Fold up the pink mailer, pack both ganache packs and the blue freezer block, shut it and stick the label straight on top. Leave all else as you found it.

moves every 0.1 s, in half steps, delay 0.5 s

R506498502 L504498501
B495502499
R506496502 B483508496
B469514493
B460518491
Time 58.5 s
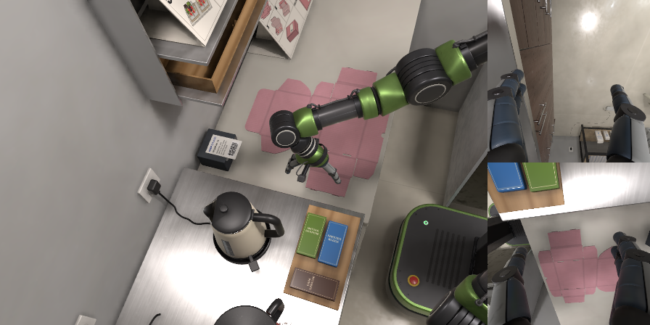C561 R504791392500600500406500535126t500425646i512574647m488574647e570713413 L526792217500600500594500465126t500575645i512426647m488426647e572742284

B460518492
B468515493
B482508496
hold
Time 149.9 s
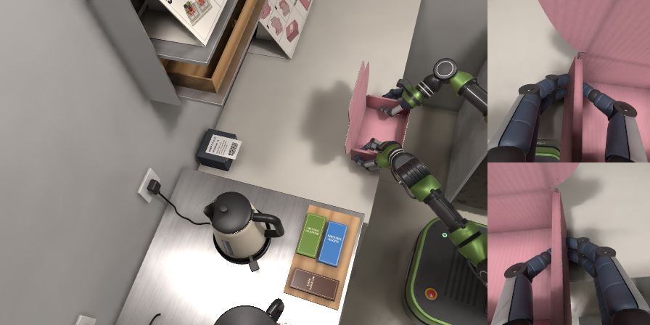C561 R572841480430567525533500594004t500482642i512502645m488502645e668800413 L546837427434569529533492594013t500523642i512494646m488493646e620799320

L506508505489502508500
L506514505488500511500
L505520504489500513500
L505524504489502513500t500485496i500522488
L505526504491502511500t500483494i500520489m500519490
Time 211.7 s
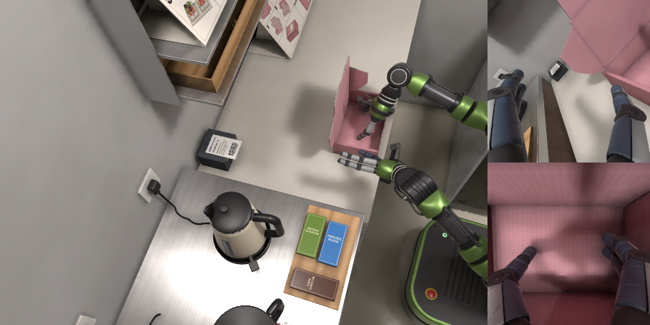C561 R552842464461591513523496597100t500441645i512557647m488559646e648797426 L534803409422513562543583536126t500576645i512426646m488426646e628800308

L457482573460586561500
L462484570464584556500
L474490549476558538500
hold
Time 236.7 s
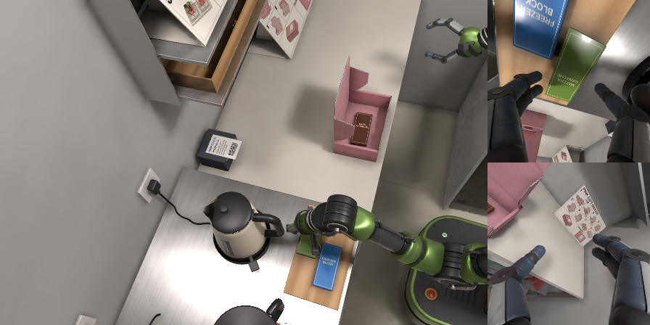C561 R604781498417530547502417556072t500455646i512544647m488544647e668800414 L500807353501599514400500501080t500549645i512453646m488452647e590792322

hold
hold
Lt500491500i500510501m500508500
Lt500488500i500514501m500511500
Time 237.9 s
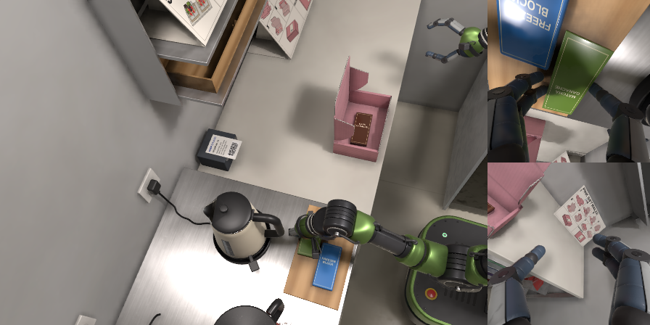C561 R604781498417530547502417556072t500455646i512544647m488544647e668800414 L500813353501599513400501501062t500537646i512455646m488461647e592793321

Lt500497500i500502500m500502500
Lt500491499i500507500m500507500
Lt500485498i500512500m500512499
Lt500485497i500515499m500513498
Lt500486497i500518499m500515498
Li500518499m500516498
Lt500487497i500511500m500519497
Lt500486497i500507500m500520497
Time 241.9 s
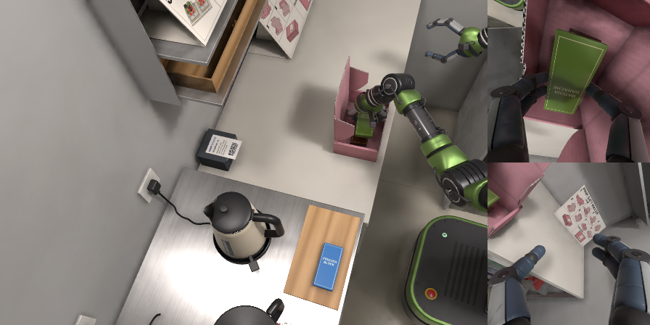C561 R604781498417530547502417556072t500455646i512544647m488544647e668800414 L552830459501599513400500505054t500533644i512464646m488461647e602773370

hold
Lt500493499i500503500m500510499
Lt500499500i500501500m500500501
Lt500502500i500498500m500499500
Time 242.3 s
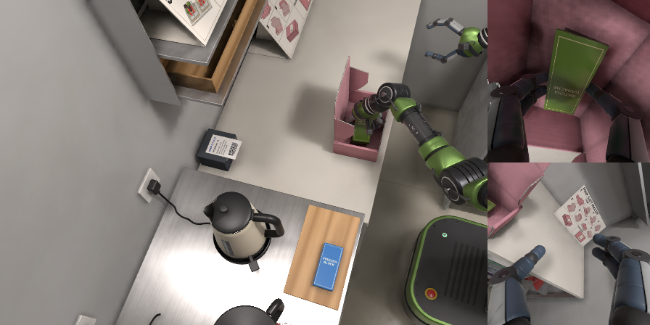C561 R604781498417530547502417556072t500455646i512544647m488544647e668800414 L551839459500599514400500505054t500533644i512464646m488461647e601772371

Lt500503500i500497500m500497500
Lt500504500i500496500m500497500
Lt500510500i500492500m500492499
Lt500510501m500494500
Li500495501m500497500
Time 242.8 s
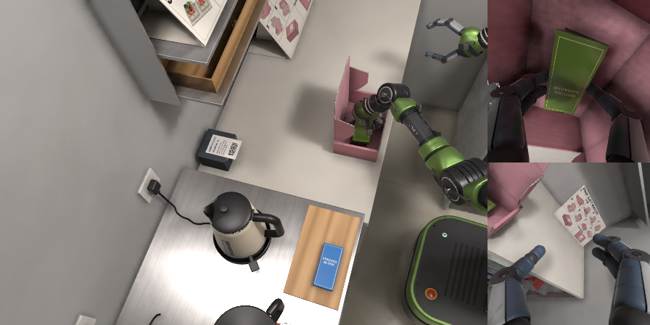C561 R604781498417530547502417556072t500455646i512544647m488544647e668800414 L551839459500599514400500504056t500534645i512463646m488459647e601773371

Lm500501500
hold
hold
hold
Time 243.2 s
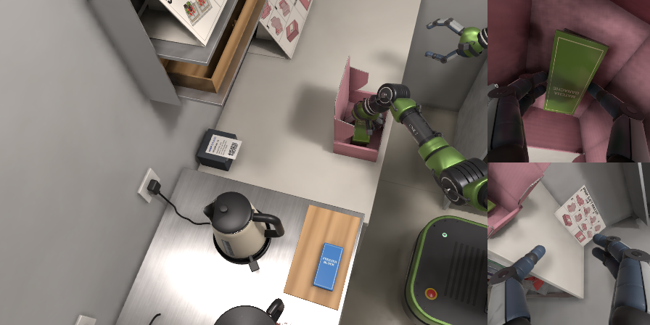C561 R604781498417530547502417556072t500455646i512544647m488544647e668800414 L551839459500599514400500504064t500539645i512459646m488456647e601773371

L503472498
L505422496
L510380493508494501500
L511362487523486498500
L517374475548468495500
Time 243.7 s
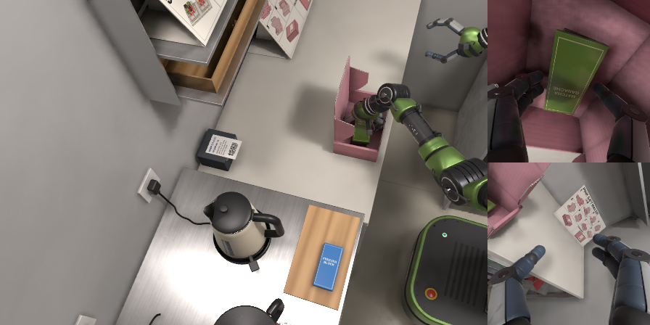C561 R604781498417530547502417556072t500455646i512544647m488544647e668800414 L551839459500599514400500504075t500546646i512454647m488454647e601773371

L517390463573450489500
L523408444590434481500
L529416427598426471500
L531426410596422462500
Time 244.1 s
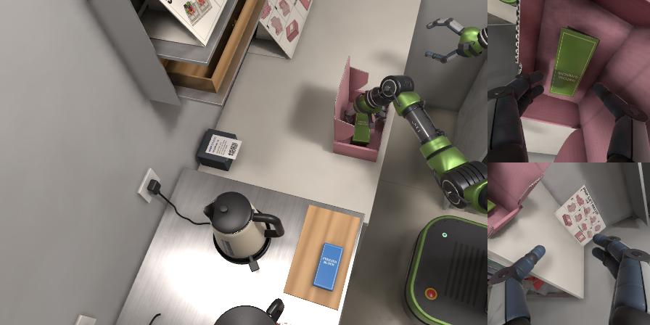C561 R604781498417530547502417556072t500455646i512544647m488544647e668800414 L552822458499598519400499501075t500546646i512454647m488454647e603776368

L527434398592420453500
L515448388586418448500
L496464382580414444500
L476480379575410440500
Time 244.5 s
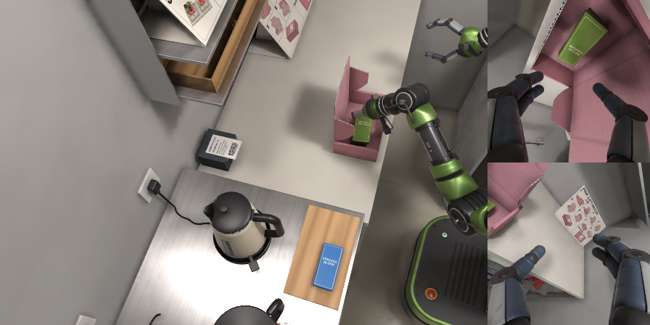C561 R604781498417530547502417556072t500455646i512544647m488544647e668800414 L555806453495582557404512474075t500546646i512454647m488454647e607786355

L464492380571408438500
L458498382567406439500
L455500384564406438500
L452500387564404441500
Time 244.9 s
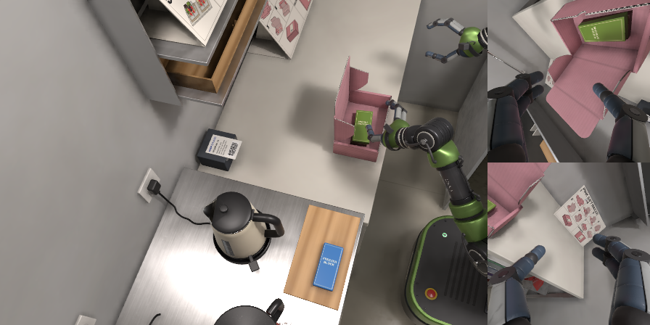C561 R604781498417530547502417556072t500455646i512544647m488544647e668800414 L558794436476545586435558451075t500546646i512454647m488454647e616797330

L453500388564402441500
L453500391563400444500
L453498391563400447500
L452498394564400448500
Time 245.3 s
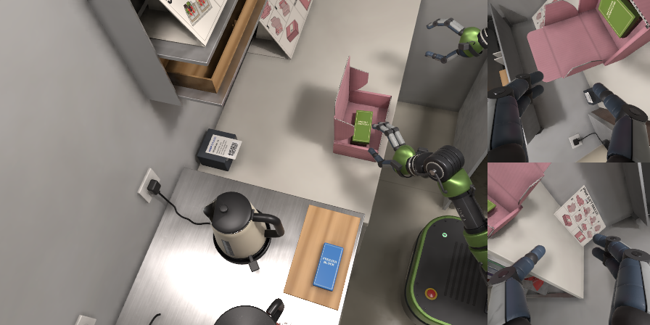C561 R604781498417530547502417556072t500455646i512544647m488544647e668800414 L550792412436524573498595467075t500546646i512454647m488454647e626800311

L453496395565398450500
L453496398563398451500
L451496399563396454500
L451496399563396454500
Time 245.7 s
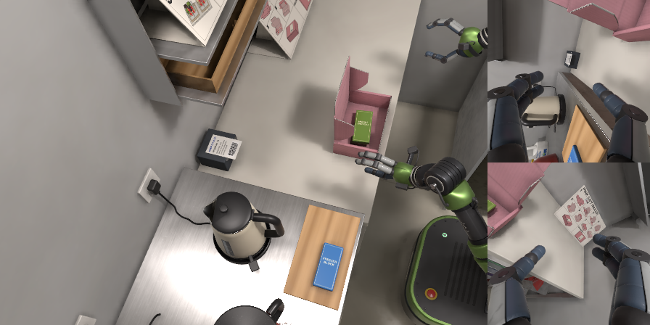C561 R604781498417530547502417556072t500455646i512544647m488544647e668800414 L541792395413528541535593510075t500546646i512454647m488454647e628800308

L453496401564396456500
L453494401565396457500
L452494401564394458500
L453496401562394460500
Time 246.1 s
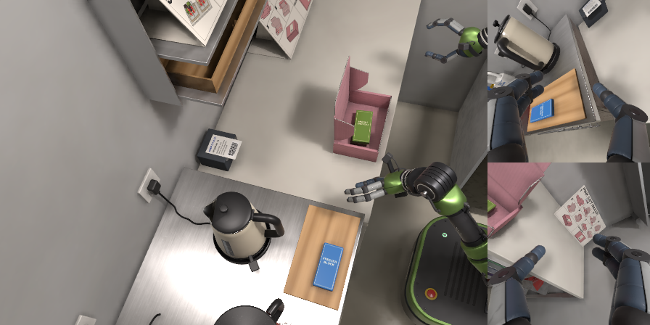C561 R604781498417530547502417556072t500455646i512544647m488544647e668800414 L532792375413549499536566566075t500546646i512454647m488454647e625800311

L454496403562394460500
L454498403561396458500
L455500404561398458500
L461508417552412462500
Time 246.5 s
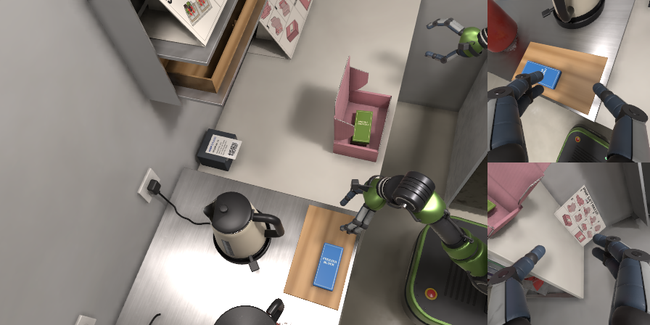C561 R604781498417530547502417556072t500455646i512544647m488544647e668800414 L523792355445579474487522597075t500546646i512454647m488454647e613799318

L471518437537434473500
L484520462520462483500
L494514482
L501504494502494499500
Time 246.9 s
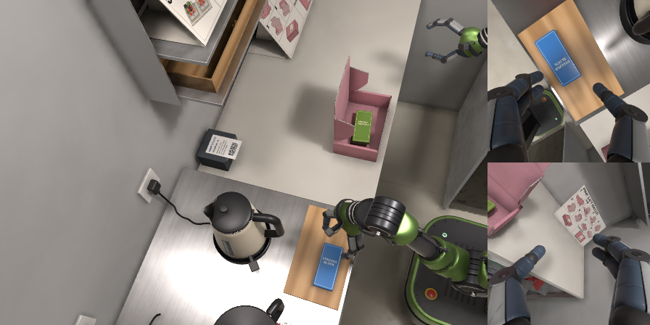C561 R604781498417530547502417556072t500455646i512544647m488544647e668800414 L515792338483598485432500574075t500546646i512454647m488454647e598795317

hold
L503500500500500500500
hold
hold
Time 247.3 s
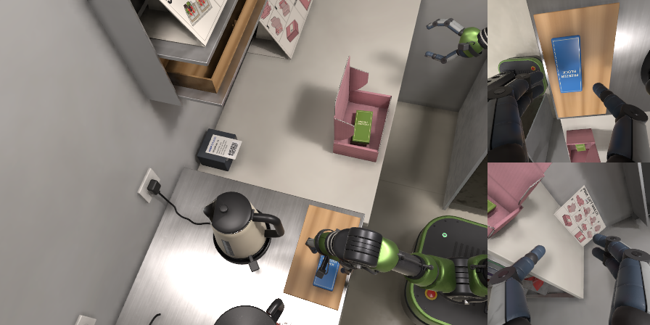C561 R604781498417530547502417556072t500455646i512544647m488544647e668800414 L511796330500600500413500550075t500546646i512454647m488454647e593794313

L499534498
L496566495
L499582496
L499570496
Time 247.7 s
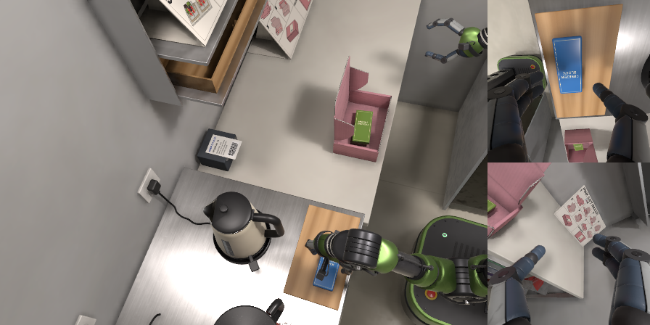C561 R604781498417530547502417556072t500455646i512544647m488544647e668800414 L511796330500600500413500549075t500546646i512454647m488454647e594794313

L500558497
L500548500
L500532500
hold
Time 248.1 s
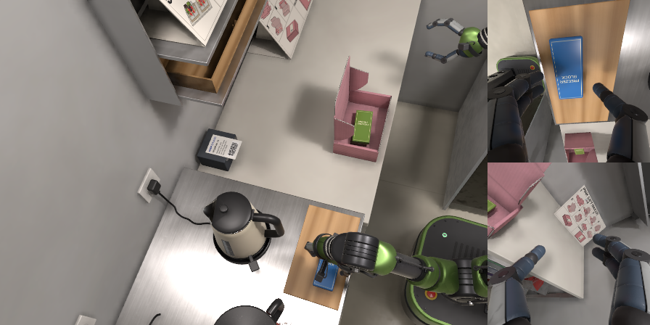C561 R604781498417530547502417556072t500455646i512544647m488544647e668800414 L511803330500600500413500549075t500546646i512454647m488454647e596795313

hold
hold
Lt500496500i500505500m500505500
Lt500488500i500512500m500512500
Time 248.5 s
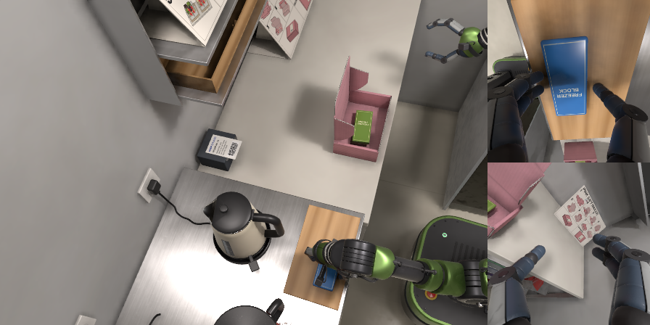C561 R604781498417530547502417556072t500455646i512544647m488544647e668800414 L510813330500600500413500549075t500546646i512454647m488454647e602797312

hold
Lt500488500i500512500m500512500
Lt500489500i500503501m500512501
Lt500495499i500504500m500503500
Lt500490498i500510499m500505500
L503508498t500486496i500514498m500509498
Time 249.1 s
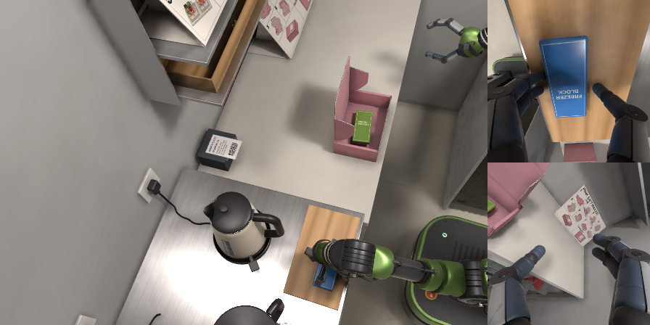C561 R604781498417530547502417556072t500455646i512544647m488544647e668800414 L510814330500600500413500549067t500542646i512458646m488458646e602797312

hold
Lt500485497i500516498m500511499
L504498499m500511499
L504456502500504503500
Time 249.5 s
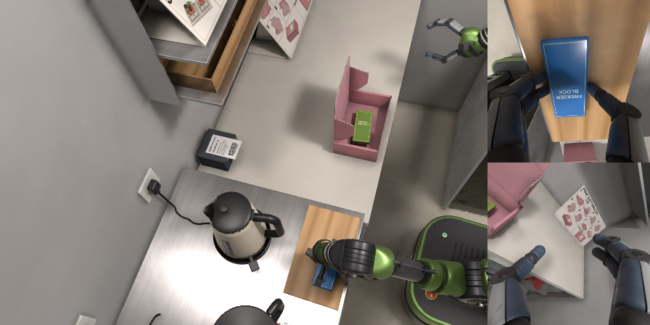C561 R604781498417530547502417556072t500455646i512544647m488544647e668800414 L510813330500600500413500549055t500535645i512462646m488465646e602797312

L509412509494512509500
L520398530477540527500
L534418554458570541500
L547452575444592548500
L551472584438600548500
L555486589436604544500
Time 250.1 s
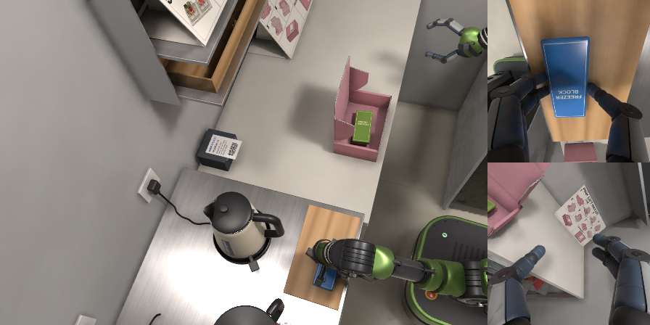C561 R604781498417530547502417556072t500455646i512544647m488544647e668800414 L510812330500600499413501549054t500535645i512462646m488465646e602797312

L553492590435604543500
L552494588435604543500
L552496588436604544500
L555496589436604544500
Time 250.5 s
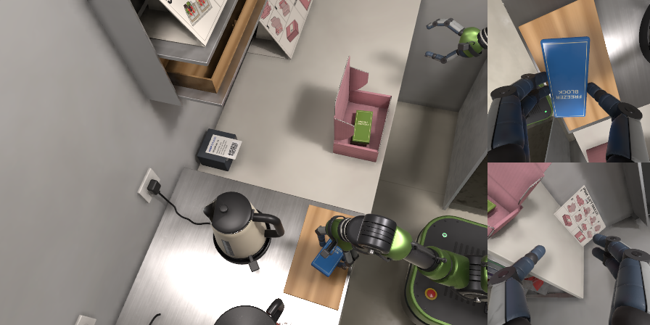C561 R604781498417530547502417556072t500455646i512544647m488544647e668800414 L514797337476595483436498577054t500535645i512462646m488466646e605797315

L555494589437602546500
L553494590435602547500
L553494590435602550500
L553494593436602552500
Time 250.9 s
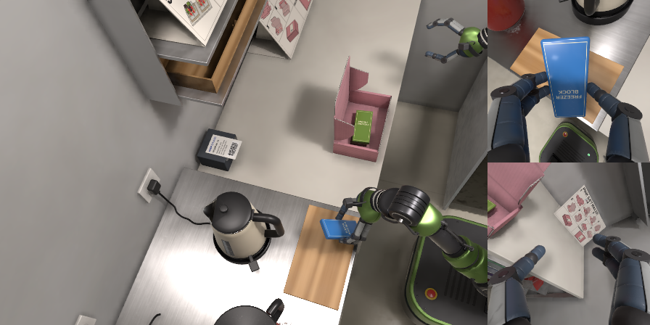C561 R604781498417530547502417556072t500455646i512544647m488544647e668800414 L523795353437574476492525597054t500535645i512463646m488466646e620800314

L554494594438600555500
L554492597438600558500
L554490597438598560500
L552492598437596563500
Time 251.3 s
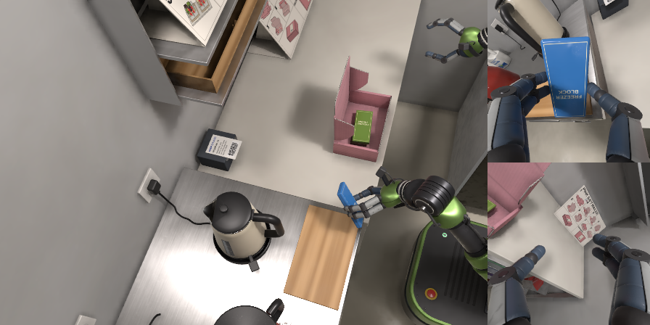C561 R604781498417530547502417556072t500455646i512544647m488544647e668800414 L532794370411546501534564569054t500535645i512463646m488466646e630800306

L551492601438596565500
L547492605440596566500
L543494607438594568500
L537498609436592569500
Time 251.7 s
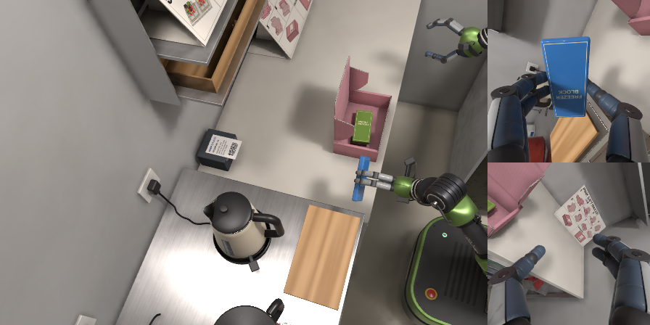C561 R604781498417530547502417556072t500455646i512544647m488544647e668800414 L542792390416522549529595507054t500535645i512463646m488466647e633799301

L531502611436590569500
L525506613435588570500
L519512615432586570500
L510522612428586567500
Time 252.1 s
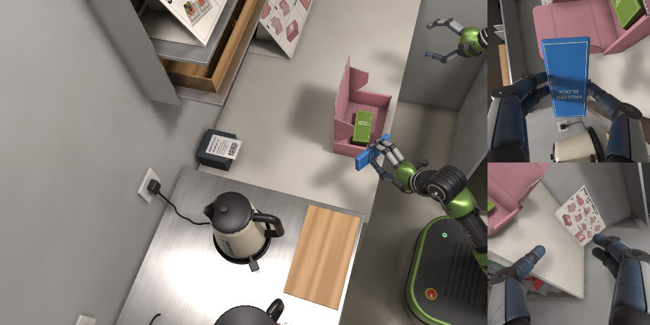C561 R604781498417530547502417556072t500455646i512544647m488544647e668800414 L551791407443519580488594469054t500535645i512463646m488466647e630800304

L499534607423584564500
L485546595418582557500
L477558584413580554500
L473568569409580544500
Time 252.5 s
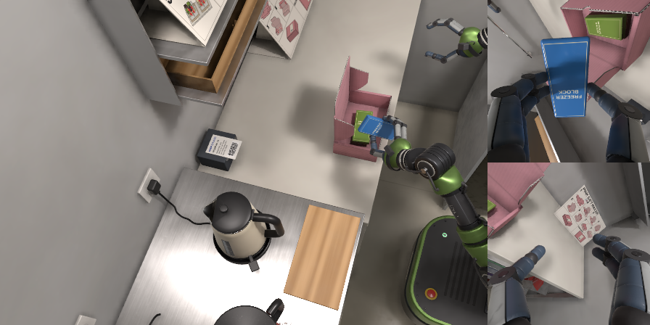C561 R604781498417530547502417556072t500455646i512544647m488544647e668800414 L557792428482538591432562461054t500535645i512463646m488466647e620799319

L476578555408576537500
L480594537418564527500
L484608522436548517500
L489606508461528508500
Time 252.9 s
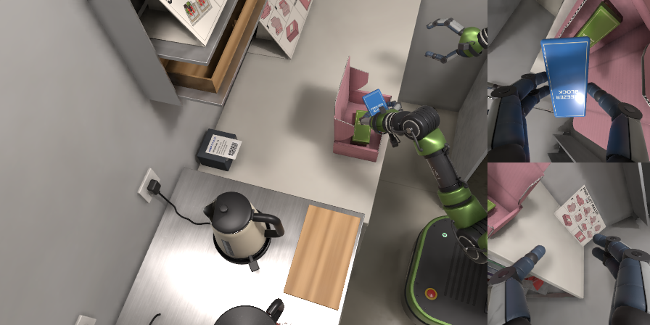C561 R604781498417530547502417556072t500455646i512544647m488544647e668800414 L558800449504578563401510494054t500535645i512463647m488466647e607789348

L491592501
L493576498
L495562496500500500500
L496540495
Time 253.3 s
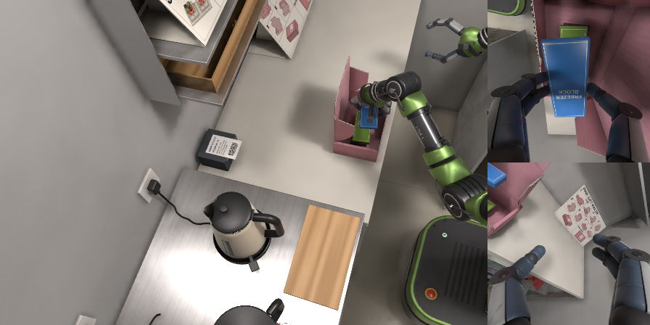C561 R604781498417530547502417556072t500455646i512544647m488544647e668800414 L553816458501599512407497537054t500535645i512463647m488466647e602775368

hold
hold
hold
hold
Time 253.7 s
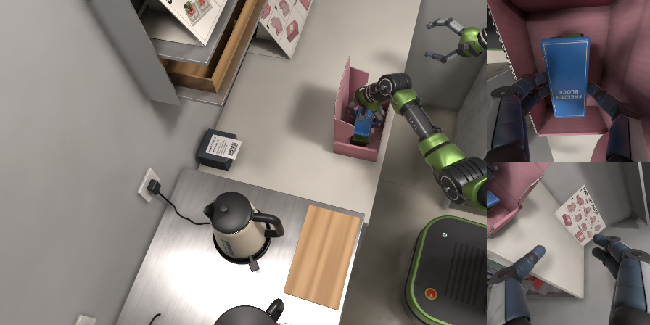C561 R604781498417530547502417556072t500455646i512544647m488544647e668800414 L551832459500600500411500545054t500535645i512463647m488466647e600772372

hold
Lt500487498i500514498m500510498
Lt500494499i500506499m500505499
Lt500501500i500499500m500499500
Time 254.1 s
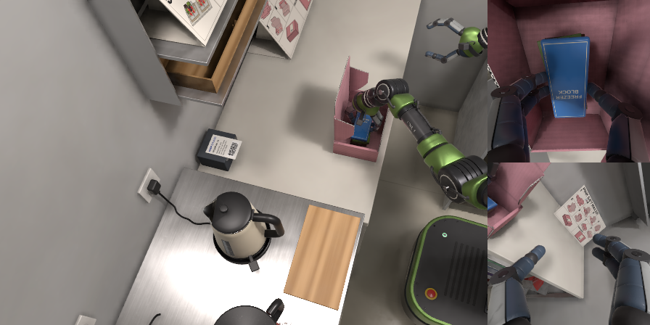C561 R604781498417530547502417556072t500455646i512544647m488544647e668800414 L551835459500600499411500546054t500535645i512463646m488466646e600771372

Lt500502500i500498500m500498500
Lt500503500i500497500m500497500
Lt500503500i500496500m500496500
Lt500510500i500491500m500490500
L502498499t500515500i500487500m500485500
Li500490500
Lt500508500
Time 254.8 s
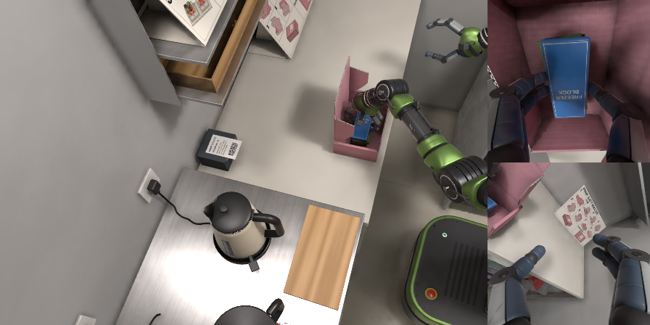C561 R604781498417530547502417556072t500455646i512544647m488544647e668800414 L551836459500600499411500545058t500537645i512461646m488464646e600771372

hold
hold
hold
hold
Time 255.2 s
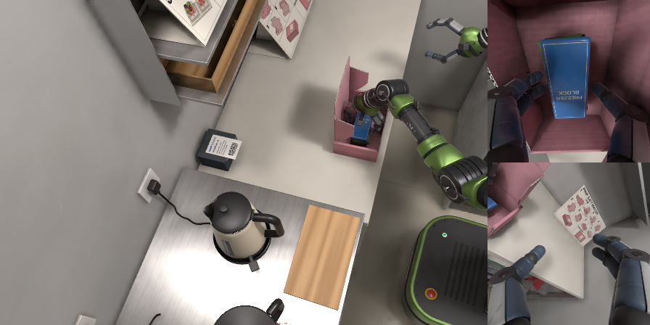C561 R604781498417530547502417556072t500455646i512544647m488544647e668800414 L551836459500600499411500545083t500550645i512450647m488451647e600771372

L502496496
L505462496
L511416495
L515376489510496500500
L519362481523492498500
L519374459543484491500
L521396430557476483500
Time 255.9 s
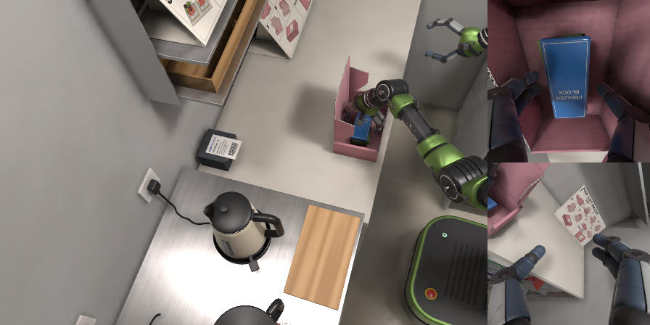C561 R604781498417530547502417556072t500455646i512544647m488544647e668800414 L551835459500600499411500545088t500553645i512448647m488448646e600772372

L522420402567470476500
L523438379565466470500
L523452365560464464500
L515462358554462458500
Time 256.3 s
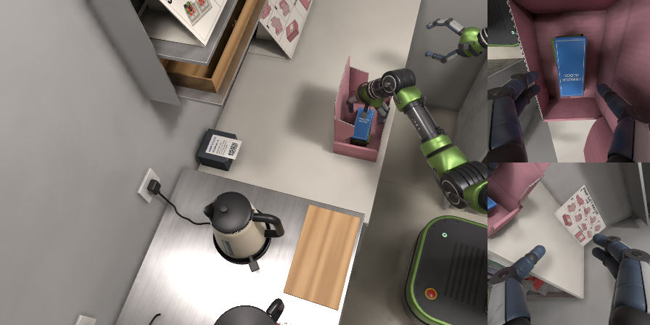C561 R604781498417530547502417556072t500455646i512544647m488544647e668800414 L553815458500600509410496543088t500553645i512448647m488448646e603778365

R482496486503496498500 L495476360546456454500
R441488456511488492500 L465498367538452447500
R402482430518480487500 L433518378532446442500
R382478416522476486500 L413536390528444437500
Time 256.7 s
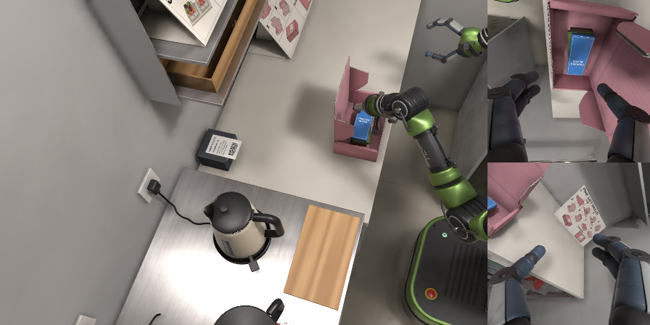C561 R604781498417530547502417556072t500455646i512544647m488544647e668800414 L557800441509588547403497524088t500553645i512448647m488448646e608793341

R378478414523476488500 L400546414526446434500
R379478412522476489500 L392554450525450432500
R380482414522476489500 L389558494521458427500
R379486415520478490500 L392560539519464424500
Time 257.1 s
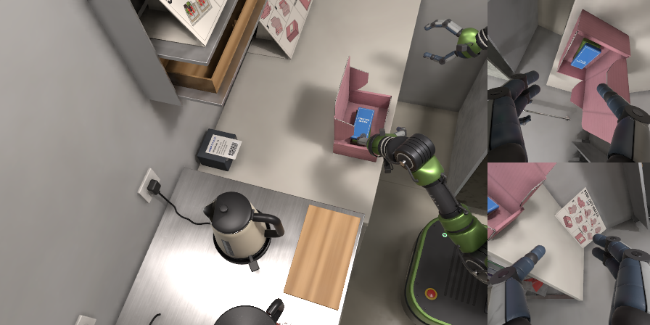C561 R600781496416530545499416554072t500455646i512544647m488544647e668800414 L556796421514570570402518502088t500553645i512448647m488448646e614798325

R375494418520480490500 L399560569515470419500
R377498419517482490500 L407558583510474416500
R378502421516484488500 L424552593506476414500
R378506421518488487500 L455546607501480417500
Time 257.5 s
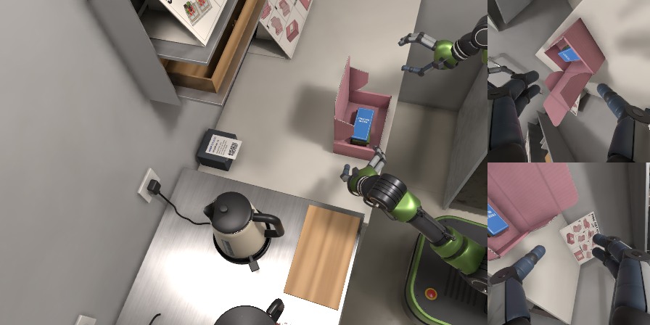C561 R579777481413532538485410541072t500455646i512544647m488544647e665800416 L539804406513551585420557478088t500553645i512448647m488448646e612798319

R383514424518490487500 L489536617497484431500
R398528438515494487500 L521524611497492458500
R422544458511496487500 L538516596
R453552480 L541510574498500497500
